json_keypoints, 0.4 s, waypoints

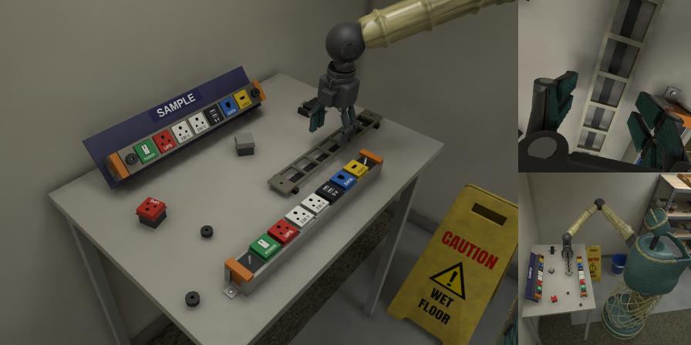R 658 -410 914, 0 1 -100, -100 8 0, 78. Base. Camera 278 399 1523, 45 -61 -65, -79 -61 2
{"arm": {"points": [658.4, -411.3, 1033.7, 706.9, -414.2, 913.5, 609.1, -406.0, 914.0]}, "base": [0.0, 0.0, 0.000]}

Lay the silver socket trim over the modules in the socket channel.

{"arm": {"points": [653.4, -410.4, 1000.9, 701.8, -413.3, 880.6, 604.0, -405.1, 881.1]}, "base": [-0.1, 0.0, 0.000]}
